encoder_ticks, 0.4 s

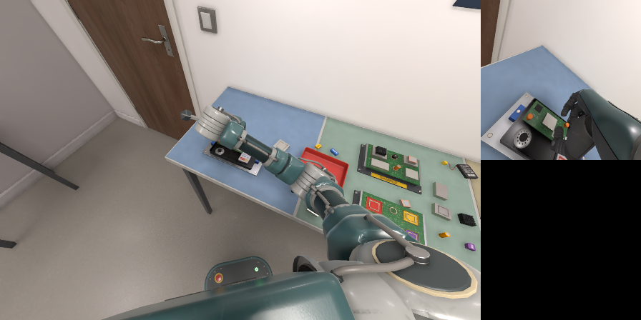R joints 42 18 -50 105 2 -112 75, 557 -61 82, 6 -4 -100, 83 -56 7, 10, tips 17 29 106, 18 65 107, 6 43 74, -10 40 66, -22 39 60. Torso joints 730. Base. Head -11 57. Camera 123 -16 586, 54 -10 -84, -19 -98 0
2526,2249,1480,3245,2065,775,2904,10,17,29,106,18,65,107,6,43,74,-10,40,66,-22,39,60,730,0,0,2048,1923,2691

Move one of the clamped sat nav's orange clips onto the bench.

2543,2156,1453,3108,2013,802,2954,10,17,29,106,18,65,107,6,43,74,-10,40,66,-21,39,60,730,0,0,2048,1923,2691
